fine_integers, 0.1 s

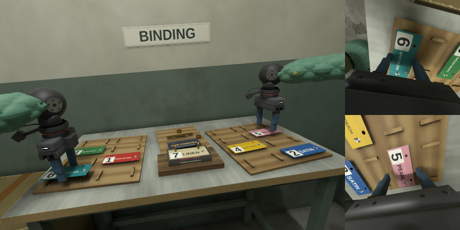R 663 -445 53, 0 0 -100, 99 -15 0, 69. L 718 309 44, 0 0 -100, 95 -30 0, 55. Camera 201 148 331, 89 -33 -30, -37 -93 -7
66340,-44495,5337,-23855,-20433,22,6939,71828,30852,4383,25294,18626,32,5539

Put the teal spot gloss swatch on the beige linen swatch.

66369,-44502,5309,-23843,-20437,12,6939,70956,26894,5952,25221,18743,25,5239
